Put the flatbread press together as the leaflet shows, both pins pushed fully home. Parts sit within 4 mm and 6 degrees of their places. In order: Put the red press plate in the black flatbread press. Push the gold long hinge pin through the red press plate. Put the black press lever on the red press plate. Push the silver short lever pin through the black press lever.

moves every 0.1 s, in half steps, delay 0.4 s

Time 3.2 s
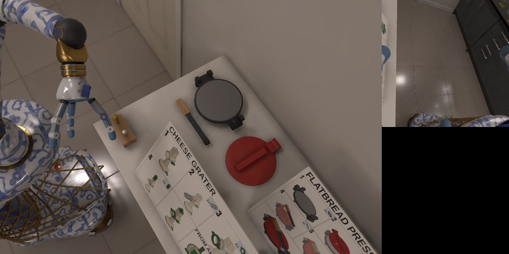C568 R438701324506550413400500494142t500418647i571541647m429541647e367694416

hold
R500494500
R500482500e500482500
R500466500e500464500
R500454500e500456500
R500448500e500454498
R500452498e500456498
R500460498e500460500
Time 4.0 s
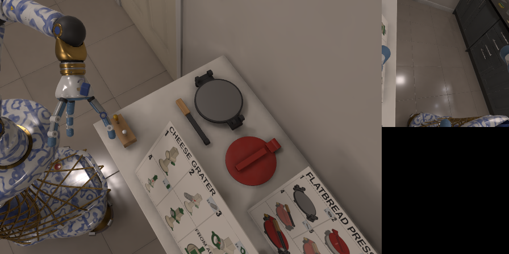C568 R438698324506550413400500494142t500418647i571541647m429541647e367693416

R500464500e500462502
R500472500e500466504
Re500482502
R500498500
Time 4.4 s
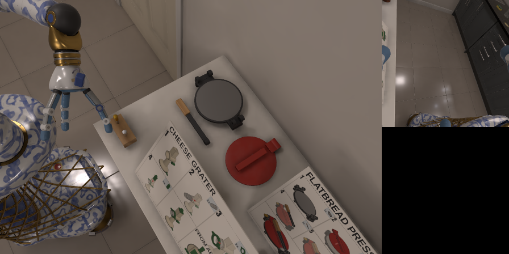C568 R438687324506550414400500493142t500418647i571541647m429541647e367683415

hold
hold
hold
B501497500
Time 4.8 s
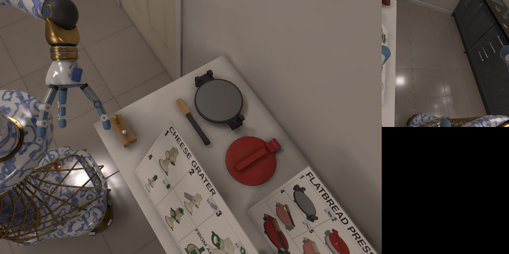C568 R438683324506550413400500494142t500418647i571541647m429541647e367676416

B503490500
B505480500
B507469500
B510459499
B512451499
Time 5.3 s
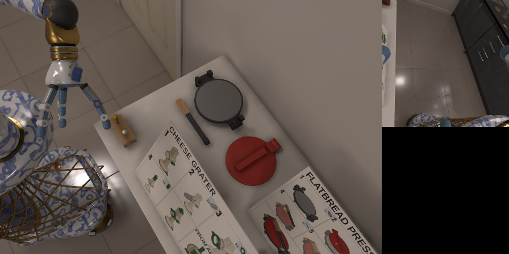C568 R438682324506550413400500494142t500418647i571541647m429541647e367676415

B514446499
B515441500
B515437500
B515437499
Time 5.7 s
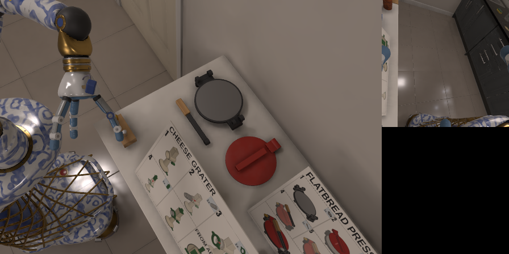C568 R448682315506550413400500494142t500418647i571541647m429541647e377676406

B515439499
B515441499
B513447499
B511454500
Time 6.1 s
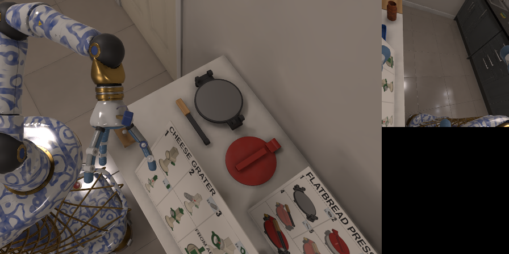C568 R468683297506550413400500494142t500418647i571541647m429541647e397676389

B510462500
B507472500
B504483500
B502493500
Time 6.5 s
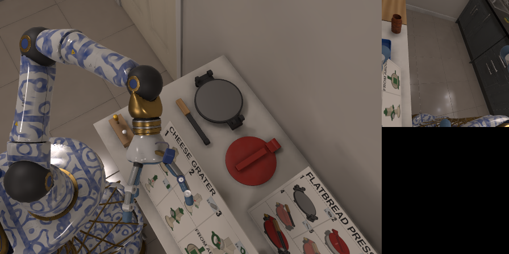C568 R488683279505550414400500494142t500418647i571541647m429541647e417676371

hold
hold
hold
R498494502501496506500t500503500i497498500m503498500
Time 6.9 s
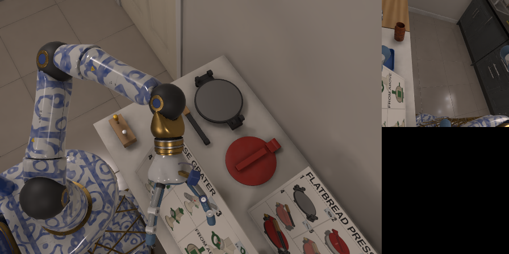C568 R498683270505550414400500494142t500418647i571541647m429541647e427676362

R497488506503492514500t500509500i493496500m507496500
R499484508508484527500t500512500i490494500m510494500
R501484508510472541500t500510500i491495500m509495500
R501484510513462553500t500507500i491495500m509495500
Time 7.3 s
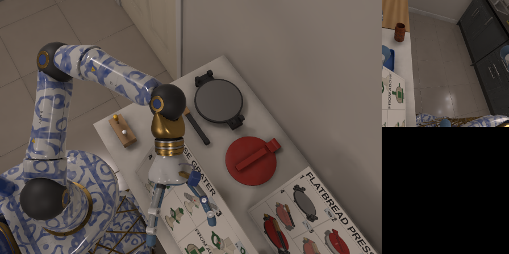C568 R498683270505550413400500494142t500418647i571541647m429541647e427676362

R503484514517454560500t500506500i491495500m509495500
R507486515517448560500t500505500i491495500m509495500
R509488515519444558500t500506500i491495500m509495500
R509492515519440554500t500507500i491495500m509495500
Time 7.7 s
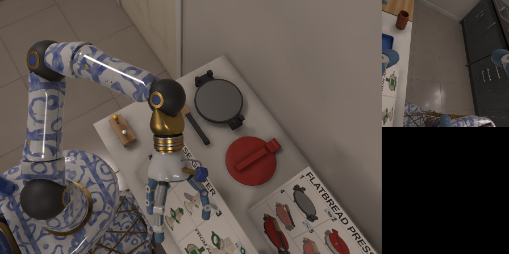C568 R498680272506555417404480480123t500430647i560535647m439535647e424668357

R511492515520436550500t500508500i491494500m509494500
R511494515518434546500t500508500i490494500m510494500
R513496515518432542500t500508500i490494500m510494500
R515498517517428538500t500508500i490494500m510494500
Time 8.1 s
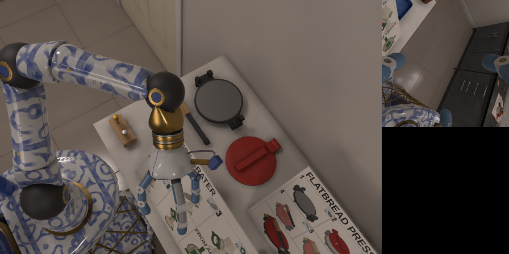C568 R499677276508569428436448443103t500437647i550529647m450529647e418651342

R515498517517426534500t500508500i490494500m510494500
R515500517515422529500t500510500i495497500m505497500
R517502518514420523500t500512499i496498499m504498499
R518504520513420517500e493492467
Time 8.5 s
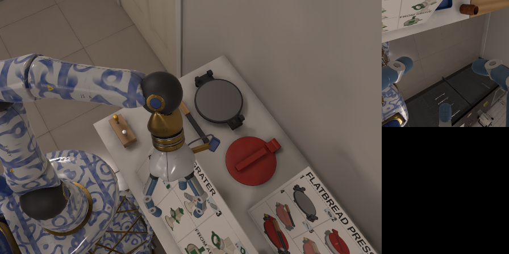C568 R501676280514582444494444417079t500447647i539522647m461522647e413639323

R518506522509420513500t500506499i489494497m511494497
R518508522507418507500t500501500i499499500m501499500
R520508520508416503500t500503500i497498500m503498500
R520508520504416498500t500511497i490494496m510494496
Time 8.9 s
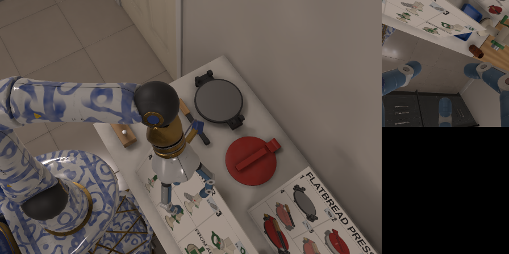C568 R505676284522591464554458427058t500459647i531517647m469517647e412634308

R522512522503418494500t500502501i503502501m497502501
R524514524499418490500t500499501
R524516522497420486500
R524518522496422480500
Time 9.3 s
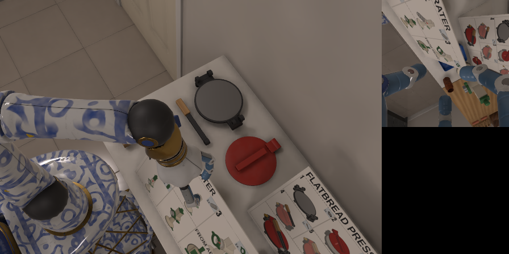C568 R509678289531594487590466471047t500465646i526515646m474515646e410633302

R526520526492424477500e503500492
R528522527490426475500
R530524527488428473500
R530526527485430471500
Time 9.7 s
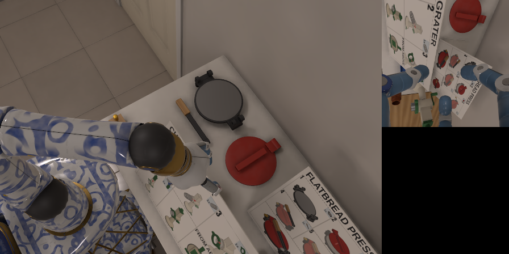C568 R515681295539592509587460529048t500468647i528516647m472516647e410633297

R531530531481430470500
R537536535477432470500
R541542536475432470500
R545548540470434475500
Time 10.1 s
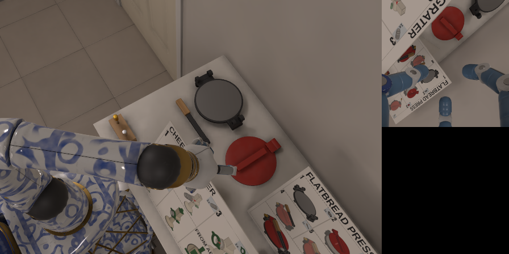C568 R521686301545585526549451572050t500467647i529516647m471516647e412632294

R550556545468438481500
R556568549467444491500
R562580554466456501500
R563590556467470513500
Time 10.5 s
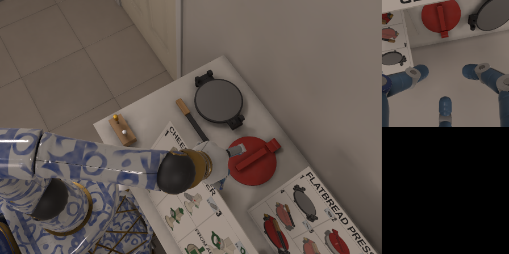C568 R530694309547580537494461592050t500467647i529516647m471516647e420632290

R563598556468482523500
R562606552468490525500
R558610547470494525500
R551614541472498524500
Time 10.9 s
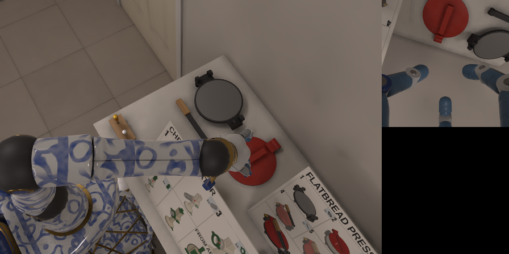C568 R542709319537587534453486587050t500467647i529516647m471516647e441636286

R547620536476500522500
R540626530482500517500
R532628521487502511500
R521614512492502505500
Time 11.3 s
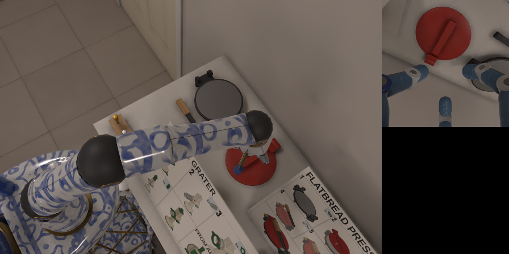C568 R554732330515598515446495584050t500467647i529516647m471516647e471652294

R511594507
R504564502
R502538498
R500518498
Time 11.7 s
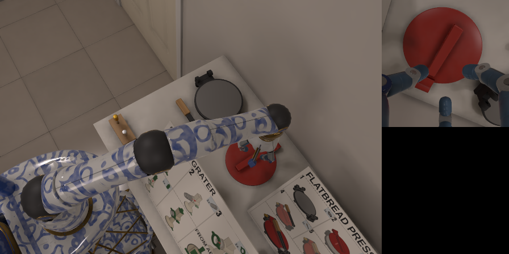C568 R563759337501600501445499584050t500467647i529516647m471516647e489677306

hold
R500498498500500500500
hold
hold
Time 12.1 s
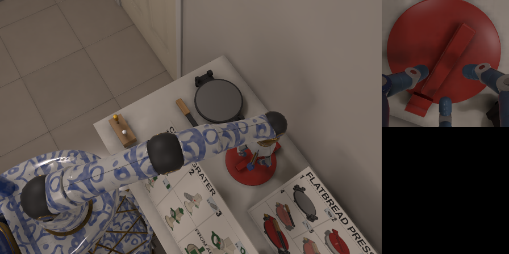C568 R564775338500600500446500584050t500467647i529516647m471516647e493686308

R500504500
R498512500
R498518500
R498518500
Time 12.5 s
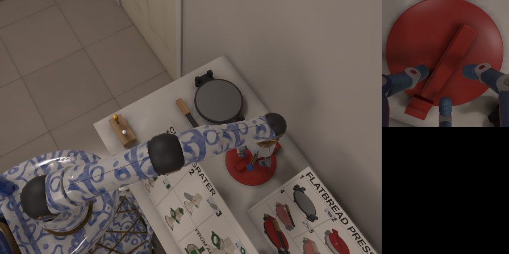C568 R564775337500600500446500584050t500467647i529516647m471516647e493687308

R500516500
R500512500
R500506500
hold
